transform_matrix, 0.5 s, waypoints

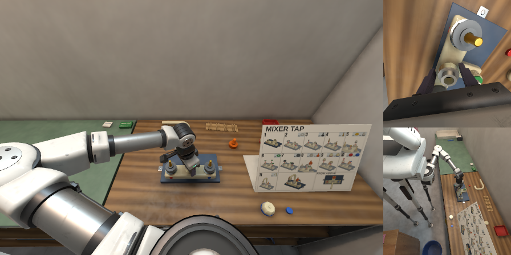R 564 91 880, 6 -6 -100, 71 71 1, 56. Base. Head 11 45. Camera 250 16 1446, 70 14 -70, 20 -98 0
matrix: -0.704 0.707 0.065 0.564 0.705 0.707 -0.057 0.091 -0.086 0.006 -0.996 0.880; gripper: 0.056
base: 0.000 0.000 0.000
head: 0.197 0.779

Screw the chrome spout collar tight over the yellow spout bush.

matrix: -0.931 -0.361 0.048 0.564 -0.361 0.932 0.021 0.088 -0.052 0.002 -0.999 0.880
head: 0.200 0.778
